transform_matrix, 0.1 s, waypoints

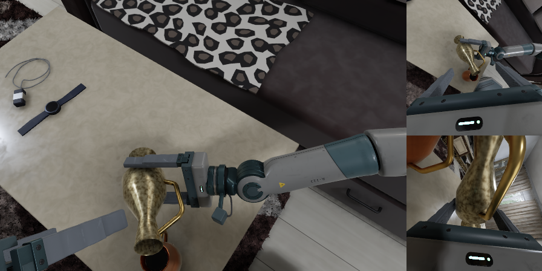R 569 354 602, 22 96 -15, 45 4 89, 100. L 435 393 807, 35 -47 -81, -5 -88 48, 128. Camera 349 226 1206, 45 -6 -89, -17 -99 -2
right matrix: -0.863 0.453 0.222 0.569 0.267 0.037 0.963 0.354 0.428 0.891 -0.153 0.602; gripper: 0.100
left matrix: 0.935 -0.049 0.351 0.435 0.130 -0.875 -0.466 0.393 0.330 0.482 -0.812 0.807; gripper: 0.128

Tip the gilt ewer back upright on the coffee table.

right matrix: -0.865 0.450 0.222 0.568 0.265 0.034 0.964 0.353 0.426 0.892 -0.149 0.604; gripper: 0.090
left matrix: 0.935 -0.049 0.352 0.435 0.130 -0.875 -0.466 0.394 0.330 0.482 -0.812 0.808
